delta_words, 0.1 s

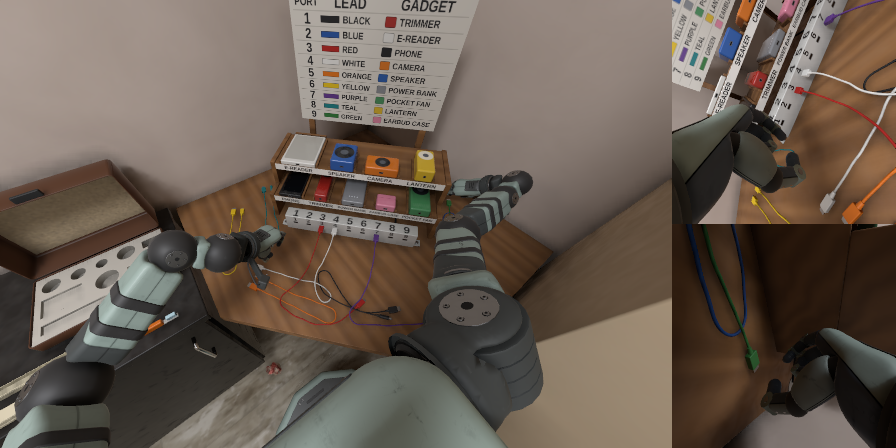R 424 591 597, 13 82 56, -98 0 22, 16, tips 14 19 90, 14 59 92, 5 36 62, -9 34 55. L -164 535 333, -7 98 17, -50 12 -86, 11, tips 14 -22 91, 14 -56 92, 6 -36 62, -9 -34 55. Base. Head -35 52. Camera 1436, 0 78 62, 100 0 0

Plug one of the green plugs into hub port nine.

R left 3 down 1 away 4 ccw 1 open 1t500500500i500500500m500500499r500500500 L right 0 tipaway 0 open 1t500500500m500500499r500500500 B500500500
